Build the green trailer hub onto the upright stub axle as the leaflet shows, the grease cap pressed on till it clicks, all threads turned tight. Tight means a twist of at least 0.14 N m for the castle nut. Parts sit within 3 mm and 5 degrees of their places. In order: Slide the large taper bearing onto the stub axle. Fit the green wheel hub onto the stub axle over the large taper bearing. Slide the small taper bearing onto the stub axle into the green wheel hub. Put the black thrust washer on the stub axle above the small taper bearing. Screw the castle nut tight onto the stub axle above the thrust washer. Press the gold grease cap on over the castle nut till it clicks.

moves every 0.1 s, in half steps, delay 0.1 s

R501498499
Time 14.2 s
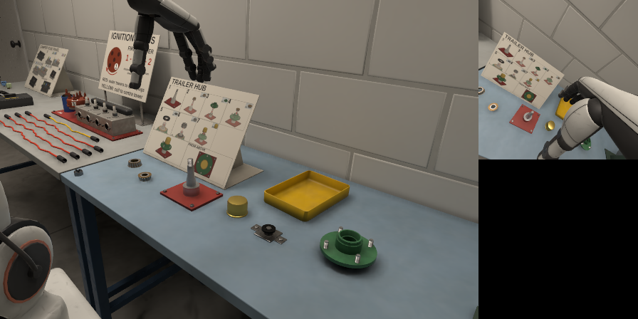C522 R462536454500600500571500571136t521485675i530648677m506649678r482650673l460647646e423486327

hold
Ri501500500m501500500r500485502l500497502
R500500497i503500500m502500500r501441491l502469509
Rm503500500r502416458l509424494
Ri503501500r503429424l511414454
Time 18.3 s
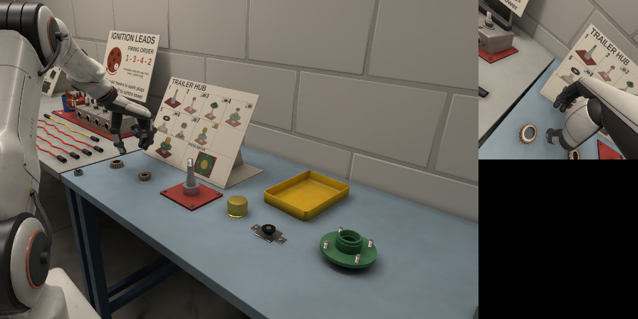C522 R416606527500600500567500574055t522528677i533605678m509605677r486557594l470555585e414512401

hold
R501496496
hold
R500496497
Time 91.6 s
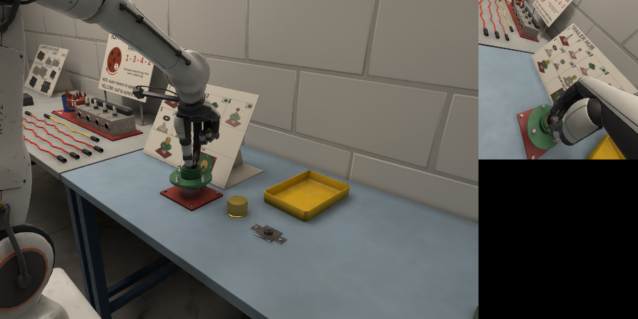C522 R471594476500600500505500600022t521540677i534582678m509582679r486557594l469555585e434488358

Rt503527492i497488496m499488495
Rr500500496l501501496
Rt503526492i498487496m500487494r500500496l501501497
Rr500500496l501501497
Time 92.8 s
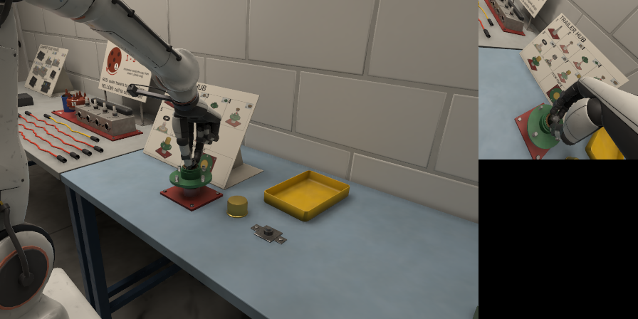C522 R471595476500600500526500597018t518543676i535581678m510584678r486559581l469559574e432487356

R501498499499536499500
R501498499499538499500
R500498500499540499500t511526492
R500498500499540499500
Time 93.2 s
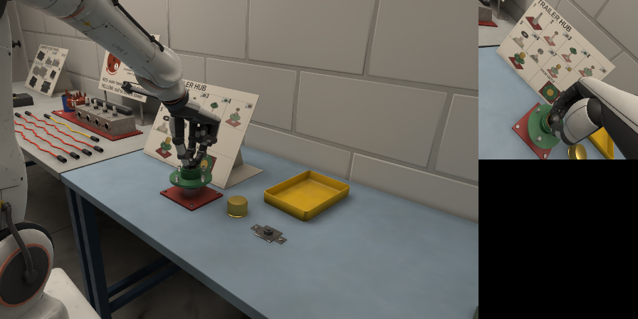C522 R471595476500600500551500586018t516543676i534580678m508583678r485561580l469559573e431487355

R501498499500540500500
R501498499500540500500t513527492
R501498499499558499500t507523493i497492496l500500499
R503498497499582499500t505523493
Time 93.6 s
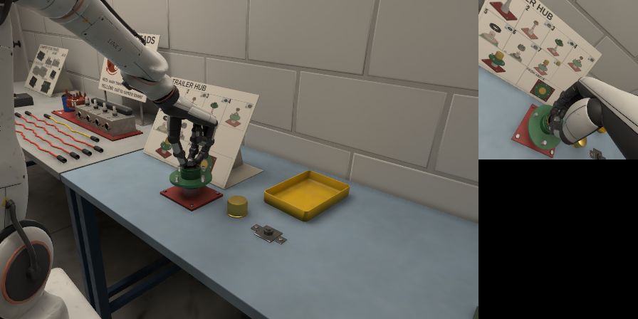C522 R470595476500600501574500567016t522544676i534578677m508584679r485561580l469559573e430488358

R501498496499592499500t505524493i498492497
R501498496497594500500i499494498m500482492l501500500
R501498493497582500500t511524493m500480491
R501498493497548500500t514525492
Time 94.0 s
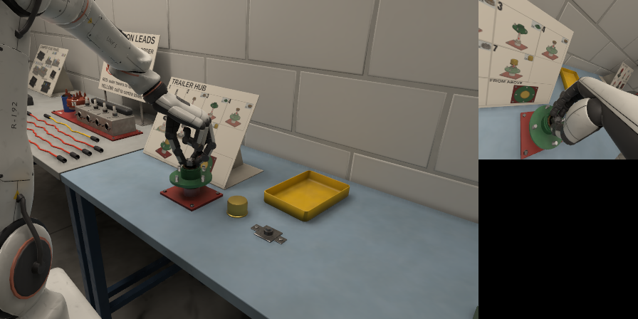C522 R470595477500600501600500509016t515544676i534576676m508587679r485561579l468559572e429492372

Rt505520493m498477489
R500500489497504500500t500517494m498477489
hold
Rt498518494i499497499m499477489
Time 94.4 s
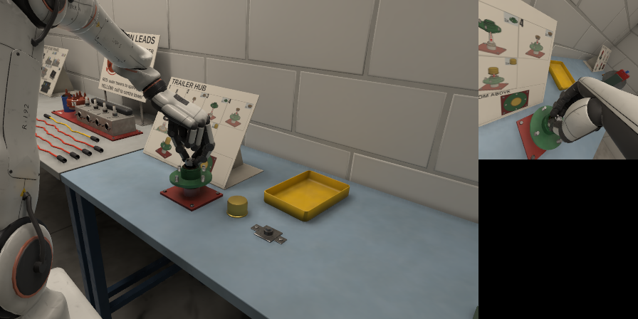C522 R471594477501600501599499488010t527550675i533574676m508586680r485561579l469559572e429495379

Rt499512496i499498499m499484493
R499500487t500503499i500499500m500496499
R499498487t500499500i500501500m500501500l500500501
Rt500499500i500502500m500502500l500500501
Rt499498500i500502500l501500500
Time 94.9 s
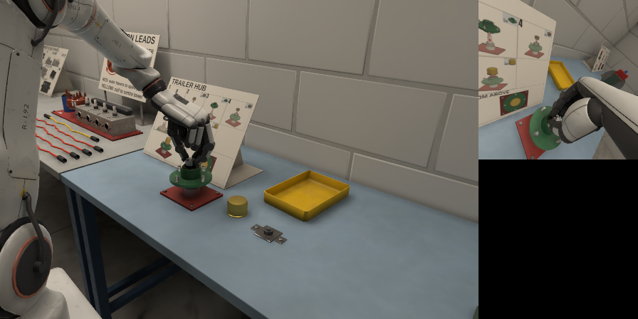C522 R471594477501600500599499487013t527547676i534576676m508588680r485561579l468559572e429495379

Rt499498500i499502500m500503500l501500500
Rt498493500i500510500m500507499r500499502l501499502
Rt496485500i501514500m500511498r500499505l502496504
Rt495479500i500524500m500514498r501495507l501499506
